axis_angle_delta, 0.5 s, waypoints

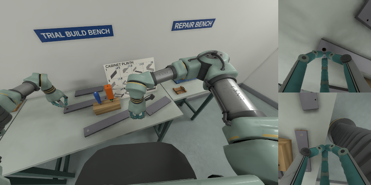R 383 -14 150, 0 0 -100, -100 6 0, 0, tips 0 -7 146, 7 4 147, -6 5 147. L 563 523 60, 0 0 -100, 95 -30 0, 9, tips 0 12 147, 12 -7 147, -11 -6 147. Base. Camera 109 -3 622, 70 -5 -71, -7 -100 0

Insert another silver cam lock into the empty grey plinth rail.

right position: 0.0 0.0 0.0; thumb: 0.0 0.3 -0.1; index: -0.5 -0.2 -0.2; middle: 0.6 -0.3 -0.3
left position: -0.1 0.1 -0.4; rotation: 0.56 0.39 -0.73 0.7; gripper: 0.0; thumb: 0.0 -0.6 -0.3; index: -0.8 0.3 -0.4; middle: 0.8 0.4 -0.5
base: 0.0 0.0 0.0
